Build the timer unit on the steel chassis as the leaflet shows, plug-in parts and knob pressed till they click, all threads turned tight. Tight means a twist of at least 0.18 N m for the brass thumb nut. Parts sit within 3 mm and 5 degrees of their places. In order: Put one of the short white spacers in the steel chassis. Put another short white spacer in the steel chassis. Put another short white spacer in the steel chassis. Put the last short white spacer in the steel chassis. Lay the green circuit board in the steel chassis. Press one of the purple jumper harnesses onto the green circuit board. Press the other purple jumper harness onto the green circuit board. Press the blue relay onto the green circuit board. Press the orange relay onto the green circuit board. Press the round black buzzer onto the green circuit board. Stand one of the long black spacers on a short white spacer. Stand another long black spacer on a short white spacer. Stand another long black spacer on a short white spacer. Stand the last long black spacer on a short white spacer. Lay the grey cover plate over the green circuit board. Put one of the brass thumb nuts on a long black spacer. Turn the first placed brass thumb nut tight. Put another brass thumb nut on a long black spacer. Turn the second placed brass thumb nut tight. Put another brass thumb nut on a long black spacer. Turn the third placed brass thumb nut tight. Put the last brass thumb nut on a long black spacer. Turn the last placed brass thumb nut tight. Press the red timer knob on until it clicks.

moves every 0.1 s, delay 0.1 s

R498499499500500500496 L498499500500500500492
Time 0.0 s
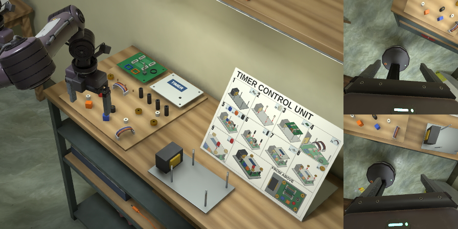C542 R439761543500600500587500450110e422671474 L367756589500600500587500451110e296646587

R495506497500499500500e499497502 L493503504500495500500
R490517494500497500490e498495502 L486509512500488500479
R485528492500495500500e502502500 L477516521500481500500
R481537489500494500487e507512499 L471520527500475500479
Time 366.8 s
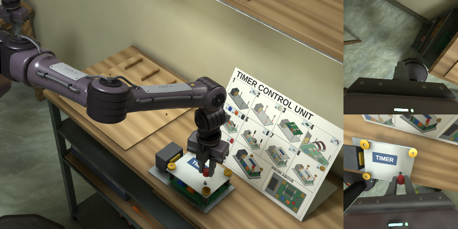C542 R523800514500600500587500450020e460706485 L350798691500600500589500455000e290702655

hold
R498499501
hold
R498498500
R498498500
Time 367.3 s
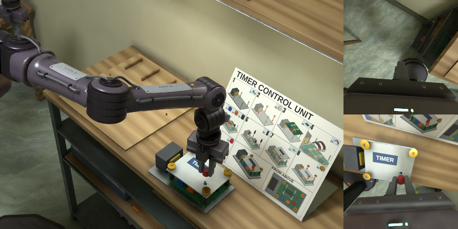C542 R523800515500600500587500450020e460706485 L350798691500600500589500455000e290702655

hold
hold
R498509499
R497518499
R498517500
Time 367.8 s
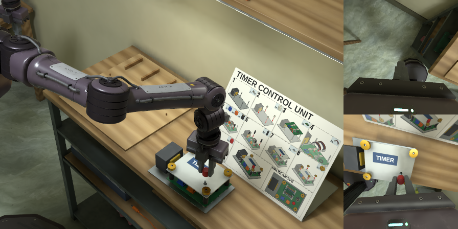C542 R523803515500600500587500450020e461706486 L350798691500600500589500455000e290702655

R498513500
R498510499
R499508500500500499500
R499506500
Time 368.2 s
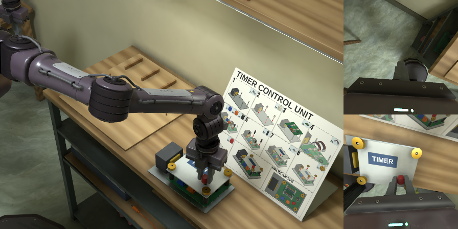C542 R523809515500600500587500450020e462706487 L350798691500600500589500455000e290702655

hold
hold
hold
R498508500
R498514500
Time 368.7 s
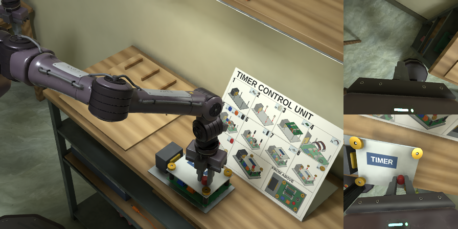C542 R523810515501600500587499450020e462707487 L350798691500600500589500455000e291702655

R498516500
R498516500
R498517500
R498515500
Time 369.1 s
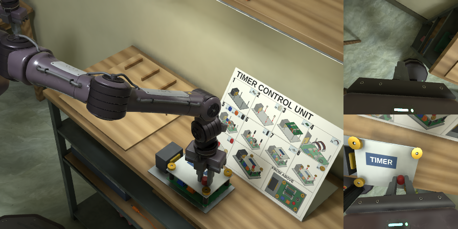C542 R523810515502600500586498450020e463707488 L349799692500600500589500455000e291702655

R498508500
R498502500
R498501500
hold
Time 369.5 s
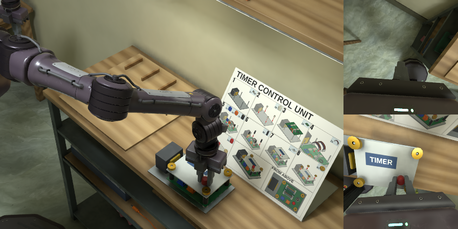C542 R523811515501600500587499450020e462707487 L350799691500600500589500455000e291702655

hold
hold
R498499500
R498498500
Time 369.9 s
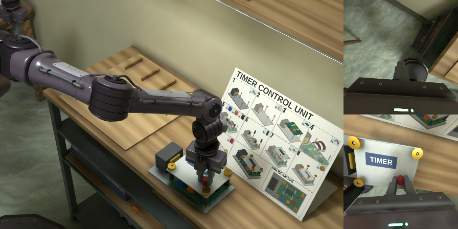C542 R523811515501600500587499450020e462706487 L350798691500600500589500455000e290702655

hold
R498497500
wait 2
R498498500
R498499500500500501510
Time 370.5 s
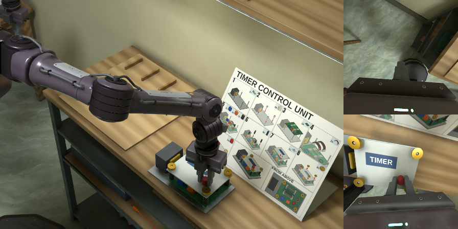C542 R523811515501600500587499450020e462706487 L350798691500600500589500455000e290702655

R498499500500500501508
hold
hold
hold
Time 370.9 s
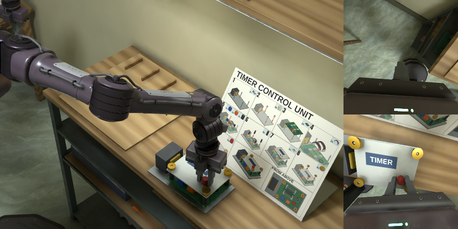C542 R523811515500600500587499450030e462706487 L350798691500600500589500455000e290702655

hold
R499497500
R499487499
R498475499500500500510
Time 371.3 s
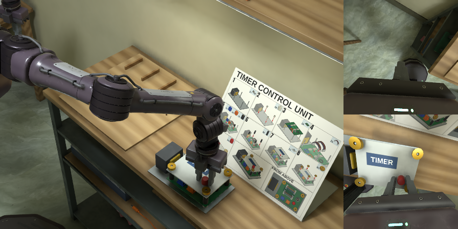C542 R523810515500600500587500450028e462706487 L350798691500600500589500455000e290702655

R495464496
R490459492500500500524
R480466483e481483479
R473478475500500500532e477474479
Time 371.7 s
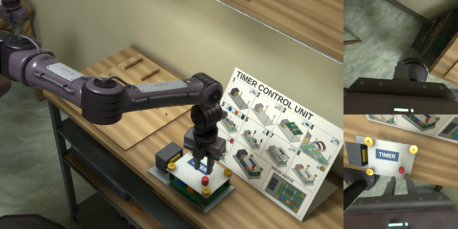C542 R518793511500600500587500450038e455701479 L350798691500600500589500455000e290702655

R473488475e479474484
R479493482e484481490
R489497491e493491496
R496499497e499497500
